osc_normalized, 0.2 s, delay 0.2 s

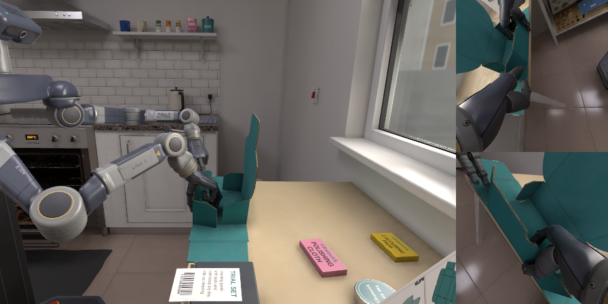R 604 -37 839, -7 -3 -100, 91 41 -7, 42, tips 15 17 124, 23 70 125, 6 78 124, -10 41 61, -21 40 55. L 553 252 849, -5 11 -99, -40 91 12, 50, tips 27 -83 87, 27 -143 97, 6 -153 103, -10 -37 59, -21 -38 54. Base. Camera 662 -822 1231, 3 96 -26, 100 -3 1

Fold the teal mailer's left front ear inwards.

[0.000, 0.000, 0.000, 0.000, 0.000, 0.000, 0.12, 0.000, 0.000, 0.000, 0.000, 0.000, 0.000, 0.000, 0.000, 0.000, 0.000, 0.000, 0.000, 0.000, 0.000, 0.000, 0.098, -0.044, 0.006, 0.023, -0.002, -0.128, -0.05, 0.000, 0.000, 0.000, 0.000, 0.000, 0.000, -0.006, -0.004, -0.001, 0.000, 0.000, 0.000, 0.000, 0.000, 0.000, 0.000, 0.000, 0.000]
